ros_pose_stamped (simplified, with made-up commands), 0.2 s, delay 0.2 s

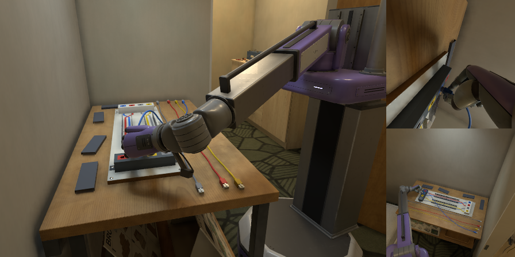R 817 125 55, -18 -90 -39, 98 -17 -7, 0, tips 17 41 122, 16 64 122, 7 33 70, -8 29 64, -17 31 56. Base. Camera 943 771 349, -38 -86 -35, -91 41 0
pose: {position: {x: 0.8167, y: 0.1253, z: 0.0554}, orientation: {x: 0.626, y: 0.551, z: -0.440, w: 0.333}}
gripper: {position: 0.0000}
thumb: {thumb_x: 0.0173, thumb_y: 0.0413, thumb_z: 0.1223}
index: {index_x: 0.0157, index_y: 0.0636, index_z: 0.1224}
middle: {middle_x: 0.0065, middle_y: 0.0325, middle_z: 0.0703}
ring: {ring_x: -0.0077, ring_y: 0.0286, ring_z: 0.0641}
little: {little_x: -0.0167, little_y: 0.0307, little_z: 0.0562}
base: {forward: 0.0000, left: 0.0000, turn_left: 0.000}

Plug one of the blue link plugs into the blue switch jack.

pose: {position: {x: 0.8158, y: 0.1264, z: 0.0545}, orientation: {x: 0.626, y: 0.551, z: -0.440, w: 0.333}}
thumb: {thumb_x: 0.0198, thumb_y: 0.0597, thumb_z: 0.1140}
index: {index_x: 0.0186, index_y: 0.0449, index_z: 0.1173}
middle: {middle_x: 0.0065, middle_y: 0.0324, middle_z: 0.0704}
ring: {ring_x: -0.0080, ring_y: 0.0288, ring_z: 0.0631}
little: {little_x: -0.0163, little_y: 0.0308, little_z: 0.0573}
